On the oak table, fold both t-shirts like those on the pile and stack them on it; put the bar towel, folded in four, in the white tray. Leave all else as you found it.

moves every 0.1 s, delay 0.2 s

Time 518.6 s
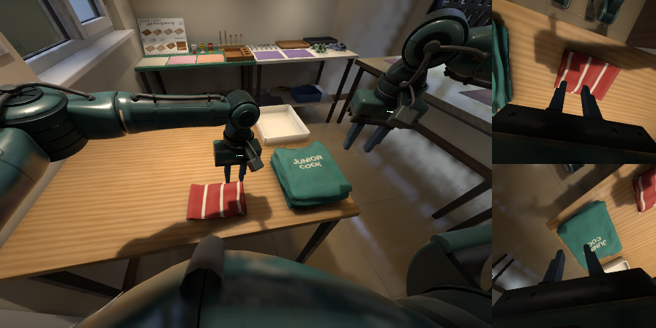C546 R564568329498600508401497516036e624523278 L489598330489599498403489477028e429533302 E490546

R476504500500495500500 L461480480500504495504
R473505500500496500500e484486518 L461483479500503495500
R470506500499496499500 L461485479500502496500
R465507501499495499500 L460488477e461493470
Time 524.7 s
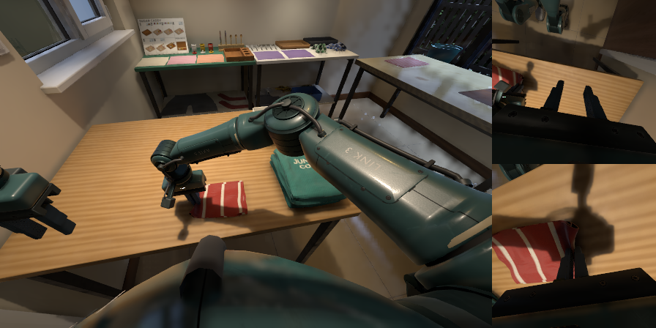C546 R460625329512599502401512488005e521541314 L413579284500600500401500483038e365534227 E490546

R509469502500500501500
R511469503
R512470503499500501500
R514471503499500502500
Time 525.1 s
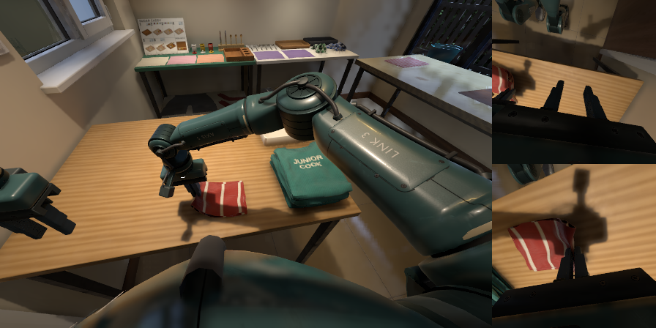C546 R463614330511599502401511488005e526533317 L413579284500600500401500483038e365534227 E490546

R515471503
R515471504499501502500
R515472504
R516473504500500501500
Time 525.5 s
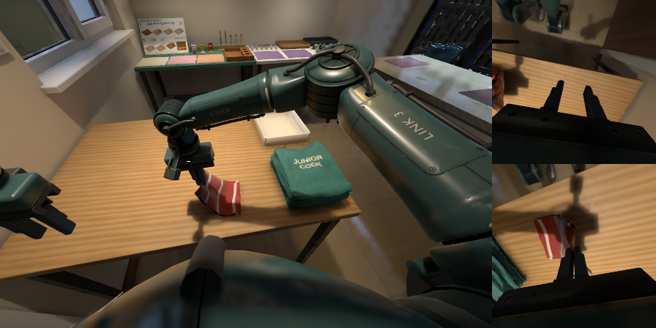C546 R469601331508600502401508488005e535525319 L413579284500600500401500483038e365534227 E490546

R517473504500500502500
R518473504499500502500
R518473505499500502500e522484498
R518474505500501502500
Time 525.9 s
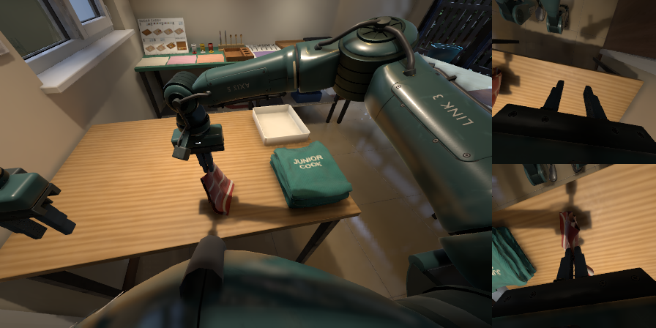C546 R476588333505600501401505488005e545518320 L413579284500600500401500483038e365534227 E490546

R519474505500502502500
R519475505499502502500
R515480504499502501500
R511486503
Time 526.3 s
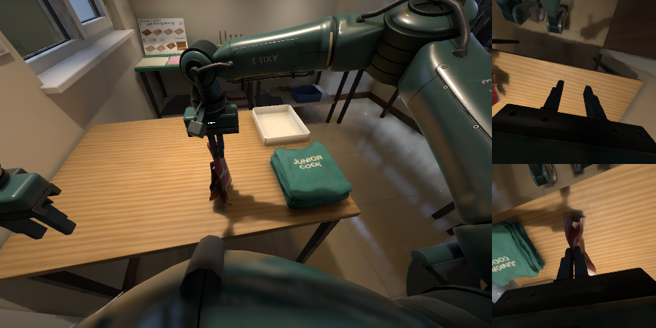C546 R484577334502600501401502490004e555512319 L413579284500600500401500483038e365534227 E490546

R506493502500501500500
hold
hold
hold
